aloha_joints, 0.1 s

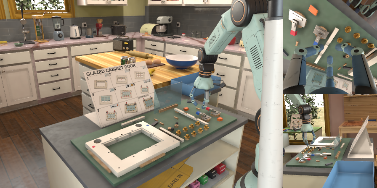R joints 28 20 105 6 46 -122, 416 -215 118, 3 0 -100, 0 100 0, 36, tips 0 -27 146, 22 13 146, -22 13 146. Torso joints 274. Base. Camera -227 728 586, 71 -60 -35, -64 -77 0
[0.480, 0.353, 1.836, 0.111, 0.810, -2.121, 0.25, 0.000, -0.027, 0.146, 0.022, 0.013, 0.146, -0.022, 0.013, 0.146, 0.274, 0.000, 0.000, 0.000]

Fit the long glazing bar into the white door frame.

[0.456, 0.418, 1.793, 0.111, 0.782, -2.100, 0.28, 0.000, -0.028, 0.147, 0.024, 0.014, 0.147, -0.024, 0.014, 0.147, 0.274, 0.000, 0.000, 0.000]
